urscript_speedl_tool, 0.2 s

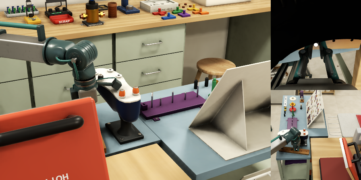R -131 630 1050, 7 100 1, 27 -1 -96, 15. Base. Camera 667, 0 44 90, 100 -1 0

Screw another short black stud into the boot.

speedl(in_tool([0.009, 0.001, -0.124, 0.00, 0.00, 0.00]), a=5)
rq_move(255)
set_base([0.000, 0.000, 0.00])
